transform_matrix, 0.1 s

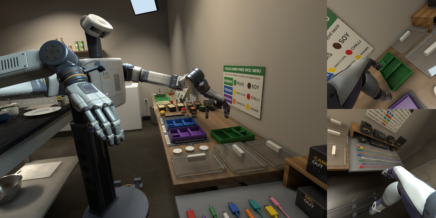R 440 -420 231, 0 0 -100, 98 -18 0, 96, tips 15 -12 123, 21 106 124, 4 106 125, -13 107 122, -28 104 102. L 658 116 120, -1 0 -100, -93 -37 1, 81, tips 15 1 125, 24 -95 127, 6 -94 126, -10 -40 66, -21 -39 60. Base. Camera 758 -730 400, -40 87 -27, 91 40 -7
right matrix: 0.177 0.984 0.004 0.440 0.984 -0.177 0.001 -0.420 0.001 0.004 -1.000 0.231; gripper: 0.096; thumb: 0.015 -0.012 0.123; index: 0.021 0.106 0.124; middle: 0.004 0.106 0.125; ring: -0.013 0.107 0.122; little: -0.028 0.104 0.102
left matrix: 0.370 -0.929 -0.008 0.658 -0.929 -0.370 0.000 0.116 -0.003 0.008 -1.000 0.120; gripper: 0.081; thumb: 0.015 0.001 0.125; index: 0.024 -0.095 0.127; middle: 0.006 -0.094 0.126; ring: -0.010 -0.040 0.066; little: -0.021 -0.039 0.060
base: 0.000 0.000 0.000

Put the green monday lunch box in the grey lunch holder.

right matrix: 0.176 0.984 0.004 0.440 0.984 -0.176 0.002 -0.420 0.003 0.004 -1.000 0.231
left matrix: 0.496 -0.868 0.004 0.711 -0.868 -0.496 0.002 0.118 0.000 -0.004 -1.000 0.108; gripper: 0.082; thumb: 0.015 0.003 0.124; index: 0.024 -0.100 0.125; middle: 0.006 -0.095 0.126
